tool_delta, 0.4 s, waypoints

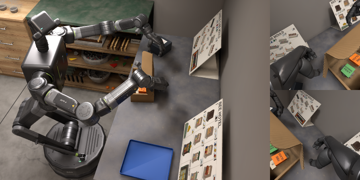R 105 1079 965, 0 97 24, 95 -7 31, 44, tips 15 17 124, 24 76 125, 6 76 125, -10 40 66, -21 39 59. L 107 1079 1259, -2 97 -25, -94 7 34, 44, tips 15 -17 125, 21 -77 125, 4 -76 125, -12 -77 122, -28 -79 109. Base. Camera 1250, -1 75 66, 100 2 0

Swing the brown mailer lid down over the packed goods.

R507505503502497494499t500499501i499500500m501499500r500500499l500500501 L507495503498497506501t500500500i499499500m500500500r500500500l500500500 B500500500
